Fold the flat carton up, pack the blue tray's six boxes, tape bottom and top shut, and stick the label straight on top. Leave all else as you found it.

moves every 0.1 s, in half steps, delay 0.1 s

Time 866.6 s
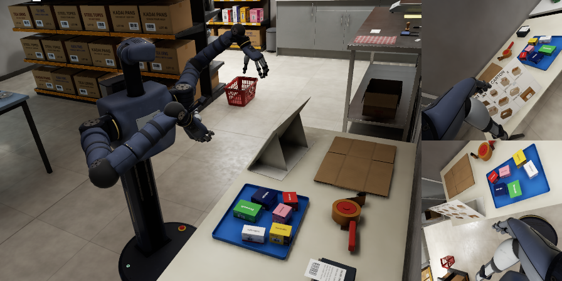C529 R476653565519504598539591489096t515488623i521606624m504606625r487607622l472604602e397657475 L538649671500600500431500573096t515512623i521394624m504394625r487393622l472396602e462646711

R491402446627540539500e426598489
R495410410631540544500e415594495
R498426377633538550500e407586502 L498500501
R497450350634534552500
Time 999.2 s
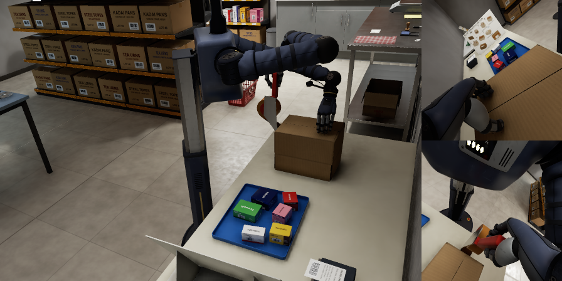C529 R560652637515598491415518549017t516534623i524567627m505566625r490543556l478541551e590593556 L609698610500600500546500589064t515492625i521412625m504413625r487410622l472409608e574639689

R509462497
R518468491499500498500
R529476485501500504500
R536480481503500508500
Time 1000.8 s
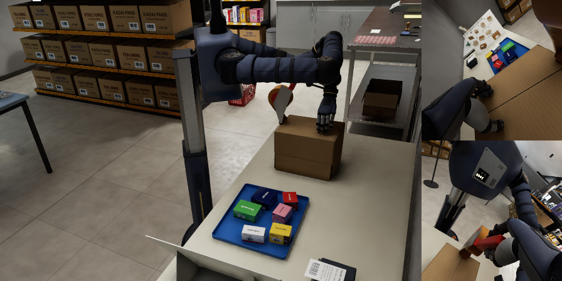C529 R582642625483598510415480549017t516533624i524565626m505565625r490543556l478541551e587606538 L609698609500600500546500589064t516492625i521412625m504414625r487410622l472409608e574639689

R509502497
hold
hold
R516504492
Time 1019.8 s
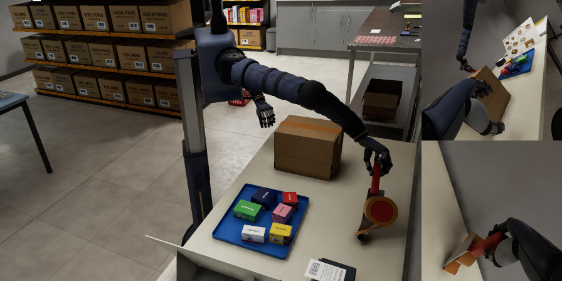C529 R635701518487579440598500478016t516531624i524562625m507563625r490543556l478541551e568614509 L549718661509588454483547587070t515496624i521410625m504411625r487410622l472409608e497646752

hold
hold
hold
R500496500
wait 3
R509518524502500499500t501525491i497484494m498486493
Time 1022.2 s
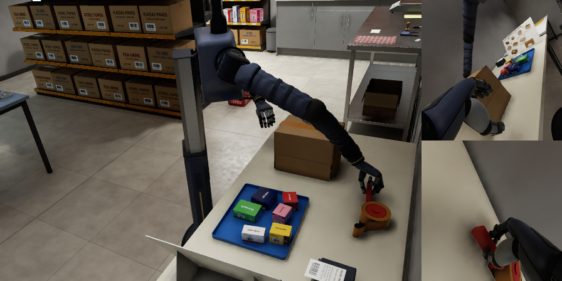C529 R644747545492594466598500478017t518529625i524563626m506560623r490543556l478541551e577644537 L549718661509588454483547587070t515496624i521410625m504411625r487410622l472409608e497646752

Rt500517495i499489496m500497500
hold
R500504500
Rt500513497i499492498m500498500
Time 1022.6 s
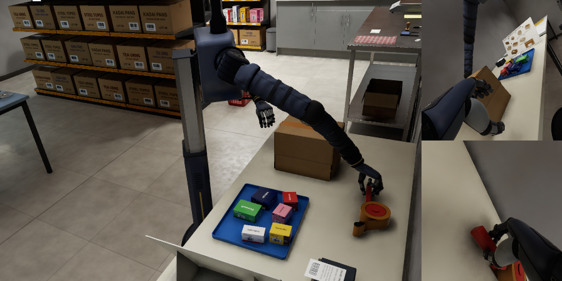C529 R645748546492594466597500478017t517529625i524562625m506560623r490543556l478541551e577644537 L549718661509588454483547587070t515496624i521410625m504411625r487410622l472409608e497646752

Rt500505499i499497499m500499500
Rt500499500i500501500m500501500
Rt500498500i500502500m500502500
Rt500497500i500503500m500504500
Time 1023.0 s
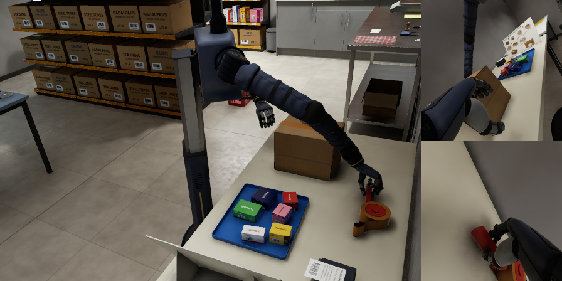C529 R645748546492594466597500478021t517527625i524564625m506562624r490543556l478541551e577644537 L549718661509588454483547587070t515496624i521410625m504411625r487410622l472409608e497646752

Rt500497500i500504500m500505500
Rt499490500i500512500m500513501r500498503l500500503
Rt499489499i500513500m500514501r500496505l500499503
Rr500499505l501498506
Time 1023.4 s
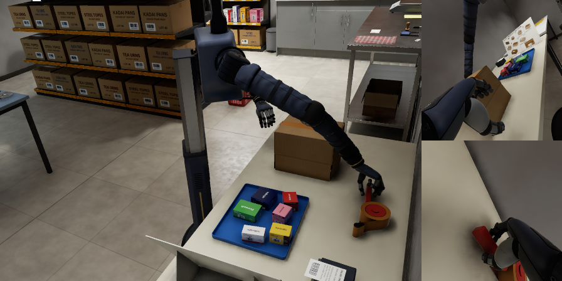C529 R645748546492594466598500478042t516518625i524575626m506574625r490541559l478541553e577644537 L549718661509588454483547587070t515496624i521410625m504411625r487410622l472409608e497646752

Rr500500503
Rm501502500r500500502l500500503
Rr500500502l500500502
Rt499500500r500500502
Rr500500502
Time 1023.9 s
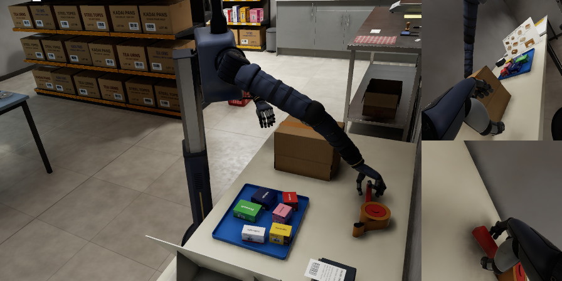C529 R645748546492594466598500478050t515514624i524579625m507579625r490541563l478539559e577644537 L549718661509588454483547587070t515496624i521410625m504411625r487410622l472409608e497646752

R500494500r500500502
R500468500l500500501
R500436500r500500502e505450462
R500422500e503440456
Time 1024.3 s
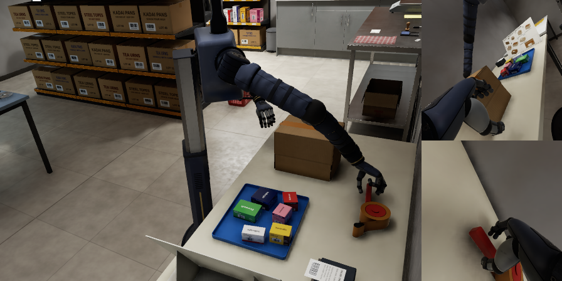C529 R645741546493594466598500478050t515514624i524579625m507579625r490541566l478539560e577639533 L549718661509588454483547587070t515496624i521410625m504411625r487410622l472409608e497646752

R498426501e501448461
R498454501e501468478
R500484500
hold
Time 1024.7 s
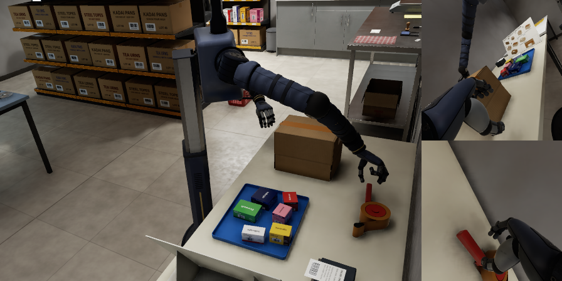C529 R644731546493594466598500478050t515514624i524579625m507579625r490541566l478539560e578632528 L549718661509588454483547587070t515496624i521410625m504411625r487410622l472409608e497646752

hold
hold
hold
R505464509505492496500 L537468519501486502500
R513426519510486492500 L576436534503472503500e514454522
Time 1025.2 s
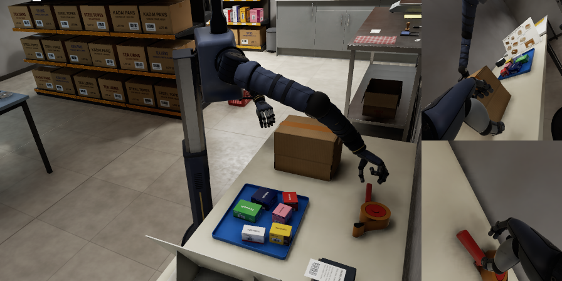C529 R644730546493594466598500479050t515514624i524579625m507579625r490541566l478539560e577630526 L549718661509588454482547586070t515496624i521410625m504411625r487410622l472409608e497644753

R516410522512484491500 L592422541503468503500e520446525
R514412522510482492500 L589424540503468501500e518448521
R513412523510482492500 L588424543503468501500e519448518
R511412524510484492500 L585424541503466503500
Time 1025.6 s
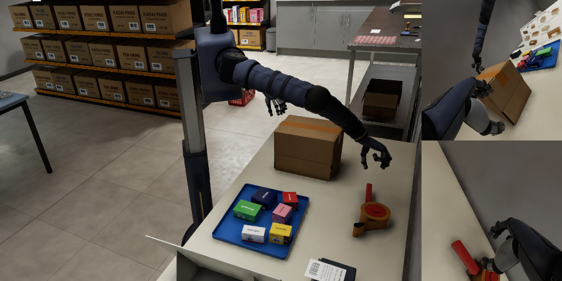C529 R648711551503596474599494491050t515514624i524579625m507579625r490541566l478539560e574620517 L569701670518590459461544581071t515496624i521410625m504411625r487410622l472409608e502632758

R504418522510484492500 L578428538501468504500
R499422520510484492500e475464466 L571432536501468502500
R491430516510484492500e476466470 L559440534503470501500
R484440514508486493500 L544448529503474501500
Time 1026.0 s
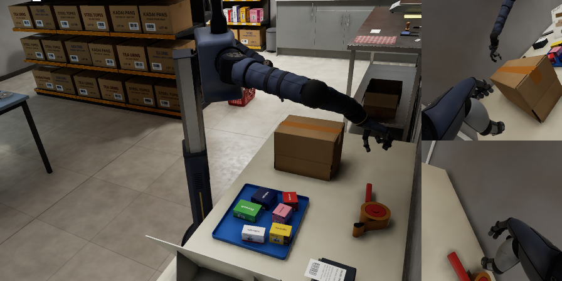C529 R649694556512598482599488503050t515514624i524579625m507579625r490541566l478539560e569612510 L586686679525591466442542570071t515496624i521410625m504411625r487410622l472409608e505622760

R479448514508488493500 L535456526501476502500
R478450514509488495500 L533458526501476504500e492490503
R467444514509486495500 L530454530501472504500e484500502
R449434517512482491500 L526448537503464503500e477500502
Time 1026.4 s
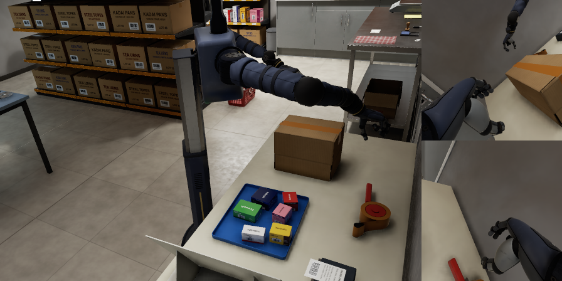C529 R645683559518598488598484511050t515514624i524579625m507579625r490541566l478539560e564609505 L593677685529592472431540560071t515496624i521410625m504411625r487410622l472409608e505619761

R430428519513478489500 L521442541503458503500e481494500
R411426519513478489500 L514440544503456503500
R401428519513476489500 L507442542503456503500
R395432517515476488500 L503444544505454502500
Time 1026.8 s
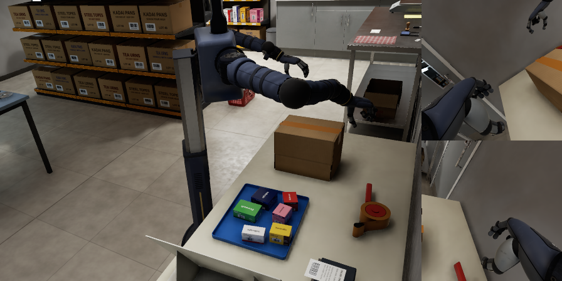C529 R629666564527596501593473525050t515514624i524579625m507579625r490541566l478539560e544606492 L598664695533593484414537535071t515496624i521410625m504411625r487410622l472409608e500616762

R406438517514478491500 L502450540503458503500
R444464510509488495500 L500472523501474504500
L500492506501492502500
hold
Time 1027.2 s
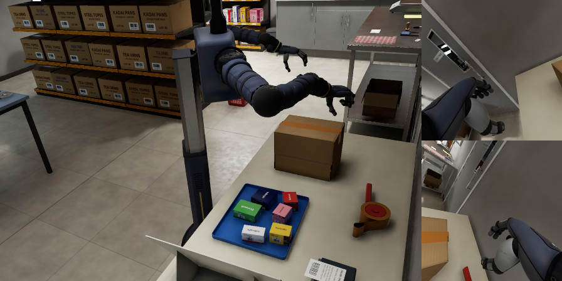C529 R613655567533594512588465534050t515514624i524579625m507579625r490541566l478539560e530607488 L598656702534594494407535514071t515496624i521410625m504411625r487410622l472409608e499614762

R504504501
hold
hold
hold
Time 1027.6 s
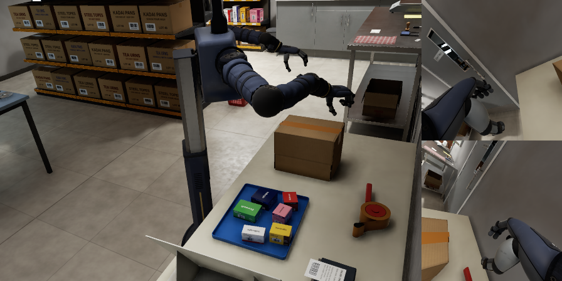C529 R613656567532594512588466534050t515514624i524579625m507579625r490541566l478539560e530607488 L599656702534594494407534514071t515496624i521410625m504411625r487410622l472409608e499614762

R497500499 L499500498
hold
hold
hold
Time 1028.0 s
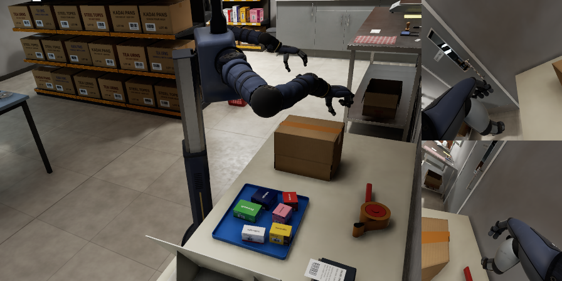C529 R613656567532594512588466533050t515514624i524579625m507579625r490541566l478539560e530607487 L599656702534594494407534514071t515496624i521410625m504411625r487410622l472409608e499614762

hold
B497500505
B491500518
B482499536
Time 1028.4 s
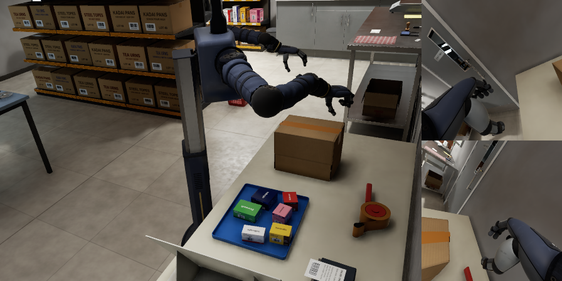C529 R613656569532594513587466535050t515514624i524579625m507579625r490541566l478539560e531607488 L596656703534594495407534513071t515496624i521410625m504411625r487410622l472409608e495614762

R494496502500498500500 L492498503 B475499552
R491496505 L489496504 B469498561
R492496503 B467498565
B468498564
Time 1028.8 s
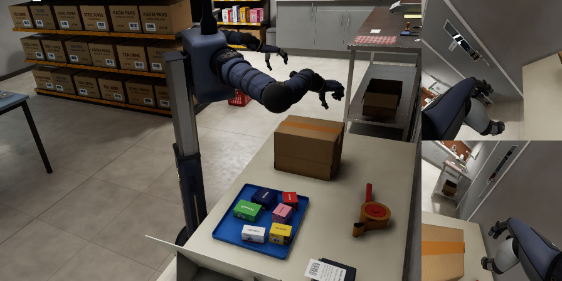C529 R607656590529594519579466551050t515514624i524579625m507579625r490541566l478539560e541607496 L567656719534594501406534496071t515496624i521410625m504411625r487410622l472409608e458614759

L501500497 B471498557
B477499545
B485499529
R504502499 L506502500 B494500513
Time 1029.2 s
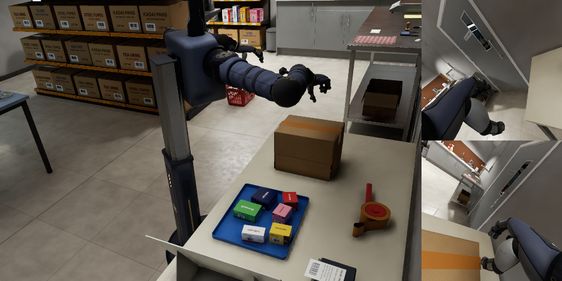C529 R600656605526594522572466561050t515514624i524579625m507579625r490541566l478539560e548607502 L543656727534594506408535484071t515496624i521410625m504411625r487410622l472409608e432613753

R506502498 L510502498 B502500508
B511500515
B519500528
R505502507 L502502506 B527501541
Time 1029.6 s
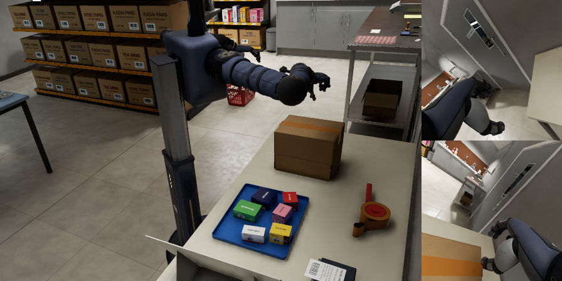C529 R604656612525594524568465564050t515514624i524579625m507579625r490541566l478539560e556607508 L541655732534594508409535479071t515496624i521410625m504411625r487410622l472409608e427614752

B533501551
L498504507 B539502559
B544502566
B548503572
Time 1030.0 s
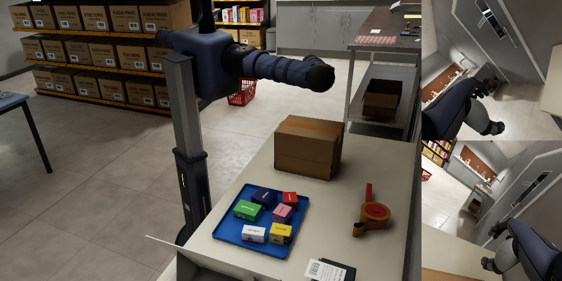C529 R617656646520594528556466575050t515514624i524579625m507579625r490541566l478539560e588607534 L534656752532594513413534463071t515496624i521410625m504411625r487410622l472409608e418613752

L501500502 B550504576
R499500504 B551504579
B552504578
B551504576
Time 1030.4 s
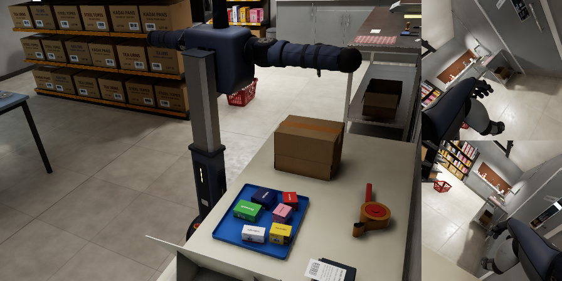C529 R625656693513594532537466586050t515514624i524579625m507579625r490541566l478539560e622607577 L519656777528594520424534444071t515496624i521410625m504411625r487410622l472409608e406613749

B549504573
B546503567
B541503559
B535502552
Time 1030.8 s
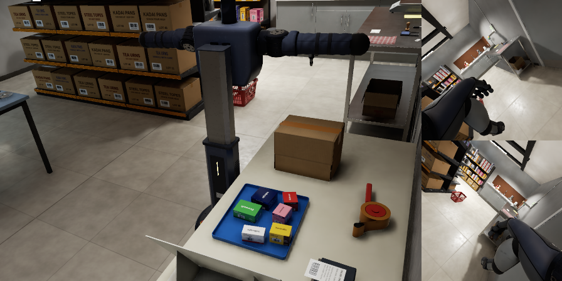C529 R622656735506594533519466592050t515514624i524579625m507579625r490541566l478539560e644607622 L501656796523594525437534430071t515496624i521410625m504411625r487410622l472409608e396613745

R498498494 B529502543
L499498496 B522501532
B514501521
R500498494 L502498495 B507501509
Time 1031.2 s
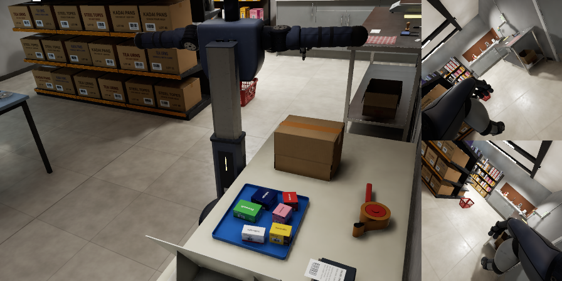C529 R618656755503594534510466594050t515514624i524579625m507579625r490541566l478539560e650607642 L491656803521594527445534424071t515496624i521410625m504411625r487410622l472409608e392613742

R501498491 B502501500
B499501492
B499501486
B499501480
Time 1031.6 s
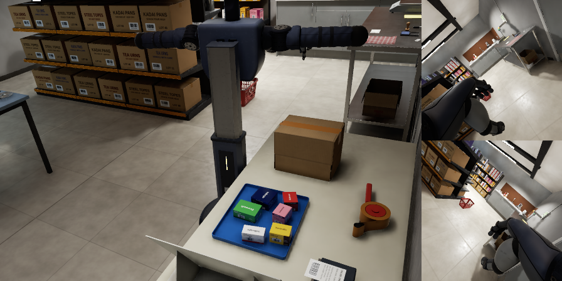C529 R619656754504594534510466593050t515514624i524579625m507579625r490541566l478539560e651607644 L493656804521594527444534425071t515496624i521410625m504411625r487410622l472409608e393614743

B499501473
R503500501500502500500 L503500503 B499501467
B499501461
B499501455
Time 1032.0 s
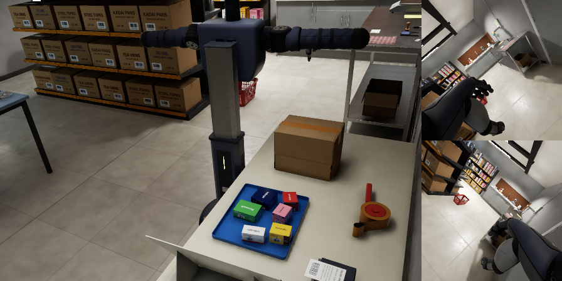C529 R627656742507594533521466592050t515514624i524579625m507579625r490541566l478539560e647607628 L507656805523594525437534431071t515496624i521410625m504411625r487410622l472409608e402614756

B499501449
B499501444
L502500499 B499501440
R501500497 B499501436
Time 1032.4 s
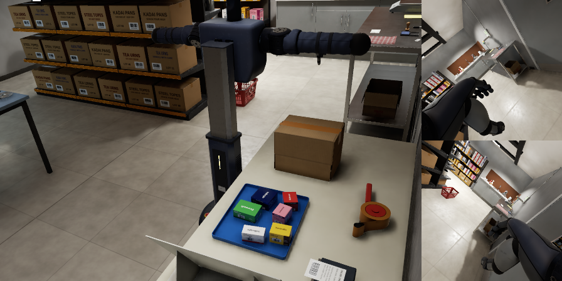C529 R637656721513594532536466587050t515514624i524579625m507579625r490541566l478539560e638607606 L530656803527594521426534442071t515496624i521410625m504411625r487410622l472409608e418614772

B499501431
B499501427
B499501424
B498501421
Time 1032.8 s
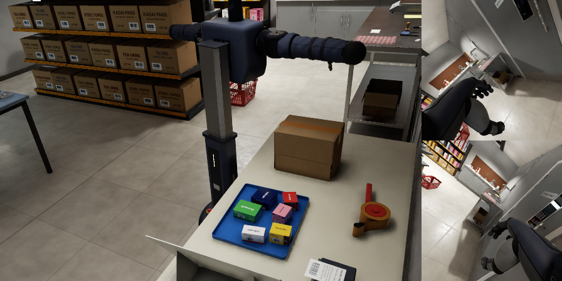C529 R646656692519594528554466577050t515514624i524579625m507579625r490541566l478539560e621607579 L558656795531594515415534459071t515496624i521410625m504411625r487410622l472409608e442614789

L500500500 B498501419
B499501418
B499501417
B499501415
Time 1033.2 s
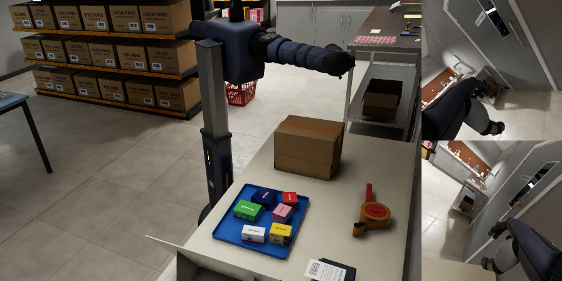C529 R647656657526594523571466562050t515514624i524579625m507579625r490541566l478539560e595607554 L588656779534594506408534482071t515496624i521410625m504411625r487410622l472409608e474615802

B499501414
B499501414
B499501415
B499501418
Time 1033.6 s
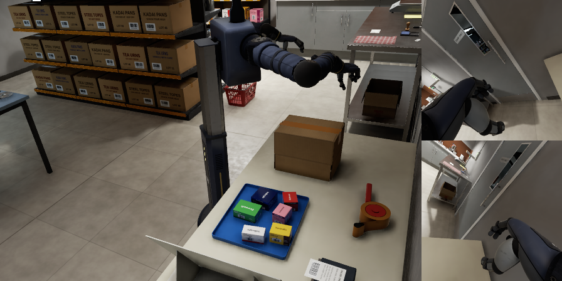C529 R641656626530594516583466544050t515514624i524579625m507579625r490541566l478539560e571607539 L611656758534594499406534503071t515496624i521410625m504411625r487410622l472409608e501615806

B499501419
B499502421
B499502423
B499502427
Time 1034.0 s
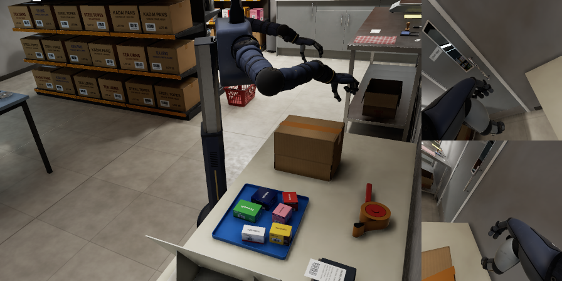C529 R626656595533594508591466522050t515514624i524579625m507579625r490541566l478539560e538607527 L629656730533594490410534526071t515496624i521410625m504411625r487410622l472409608e534615803

B500502431
B500502435
R501500502 B500502438
B500502443
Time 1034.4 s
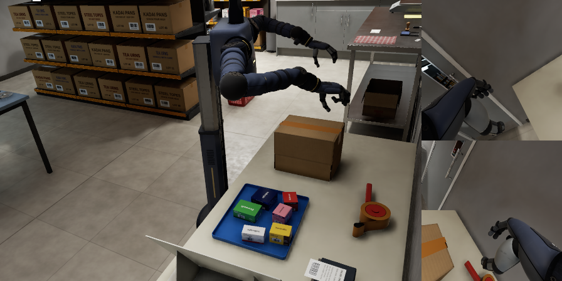C529 R606656570534594501594466501050t515514624i524579625m507579625r490541566l478539560e500607524 L640656701530594483418534546071t515496624i521410625m504411625r487410622l472409608e568615792

B500502448
B500502453
L499500503 B500502459
R501500502 B500502466
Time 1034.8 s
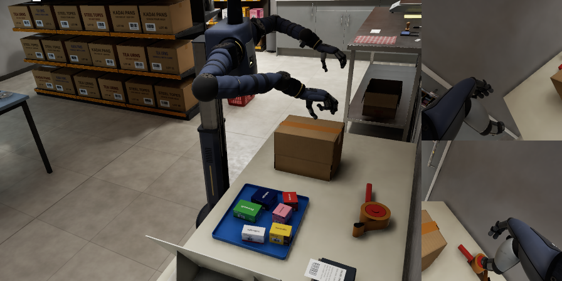C529 R591656557534594496593466488050t515514624i524579625m507579625r490541566l478539560e480607527 L643656682527594479425534557071t515496624i521410625m504411625r487410622l472409608e585614782

B501502472
L501500502 B501502478
R503500501 B501502483
R503500501 L501500502 B500502489
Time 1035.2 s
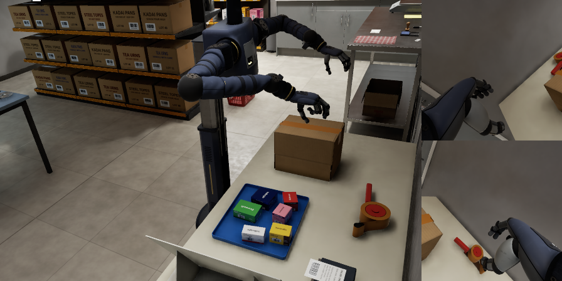C529 R583656551534594493592466481050t515514624i524579625m507579625r490541566l478539560e470607529 L644656672526594477429534562071t515496624i521410625m504411625r487410622l472409608e592614777

hold
hold
hold
hold
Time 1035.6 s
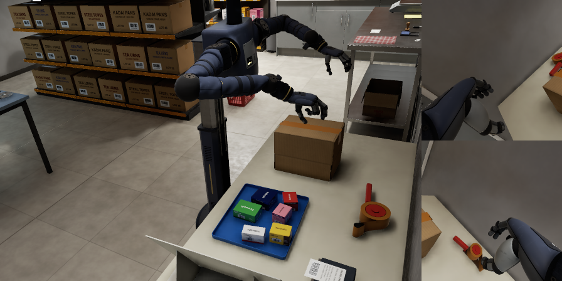C529 R582656551534594493592466480050t515514624i524579625m507579625r490541566l478539560e469607529 L643656672525594477430534562071t515496624i521410625m504411625r487410622l472409608e593614776

hold
hold
hold
B500500500
R500506500e500506500 L500506500e500506500
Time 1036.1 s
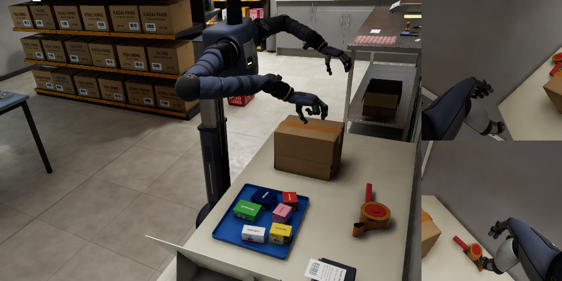C529 R583656551534594493592466480050t515514624i524579625m507579625r490541566l478539560e470607529 L644656672525594477430534562071t515496624i521410625m504411625r487410622l472409608e593614776

R500522500e500522500 L500522500e500522500
R500538500e500536500 L500538500e500536500
R500546500e502542499 L500546500e500542500
R500544500e502542499 L500544500e500542500
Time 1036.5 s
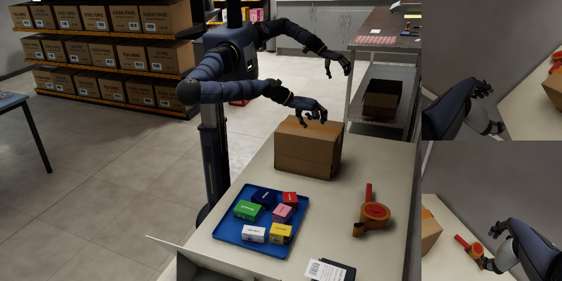C529 R583663551534594493592466481050t515514624i524579625m507579625r490541566l478539560e470613529 L644663672525594477430534562071t515496624i521410625m504411625r487410622l472409608e593621776

R500536500e500542500 L500536500e500540500
R500520500e498528501 L500520500e500528500
hold
hold
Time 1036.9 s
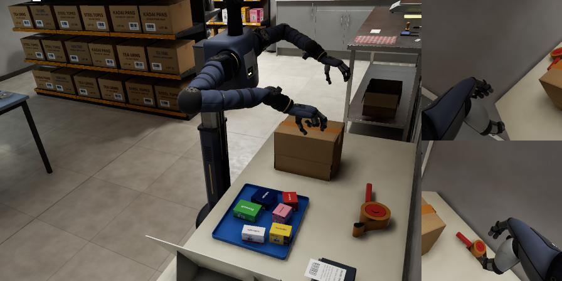C529 R583668551534594493592466480050t515514624i524579625m507579625r490541566l478539560e470619529 L644668672525594477430534562071t515496624i521410625m504411625r487410622l472409608e593626776

hold
hold
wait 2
Le498508501
Le496516501
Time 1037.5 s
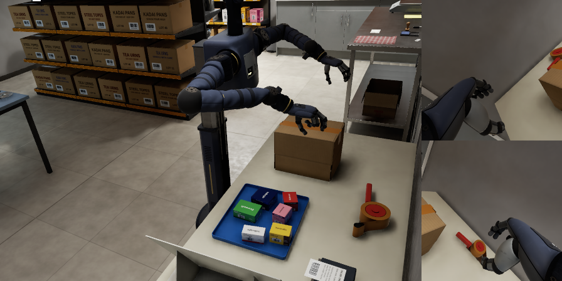C529 R583668551534594493592466480050t515514624i524579625m507579625r490541566l478539560e470619529 L644668672525594477430534562071t515496624i521410625m504411625r487410622l472409608e593626776

Le496518501
Le496524499
Le496526499
Le495528498
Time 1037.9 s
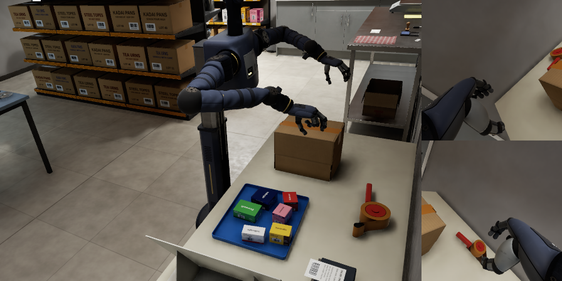C529 R583668551534594493592466480050t515514624i524579625m507579625r490541566l478539560e470619529 L644668672525594477430534562071t515496624i521410625m504411625r487410622l472409608e592632776

Le494536496
Le492542495
hold
hold
